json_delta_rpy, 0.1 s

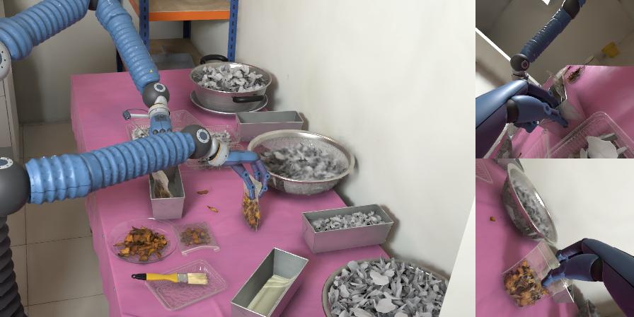R 868 380 93, 43 10 -90, 50 81 32, 1, tips 14 30 144, 25 46 143, 6 47 143, -11 42 138. L 536 427 52, 33 -36 -88, -58 66 -48, 1, tips 15 -34 144, 24 -48 142, 6 -51 141, -9 -36 58. Camera 1407 -884 955, -37 79 -49, 89 46 6

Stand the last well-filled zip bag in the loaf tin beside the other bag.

{"right": {"position": {"x": -1.3, "y": -2.7, "z": 7.9}, "grip": 0.00}, "left": {"grip": 0.00}}
